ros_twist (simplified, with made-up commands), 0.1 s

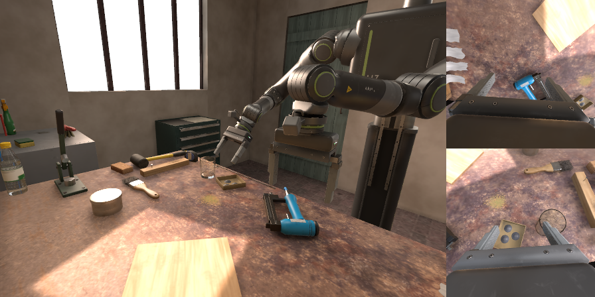R 382 -482 110, 63 -15 -76, -15 -99 6, 94. L 605 -95 186, 0 0 -100, 0 -100 0, 110. Camera 1040 62 398, -73 -62 -29, -65 76 2

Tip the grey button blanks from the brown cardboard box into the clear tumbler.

right_twist: {linear: {x: 0.000, y: 0.000, z: 0.000}, angular: {x: 0.00, y: 0.00, z: 0.00}}
right_gripper: {position: 0.104}
left_twist: {linear: {x: 0.000, y: 0.000, z: 0.000}, angular: {x: 0.00, y: 0.00, z: 0.00}}
left_gripper: {position: 0.110}
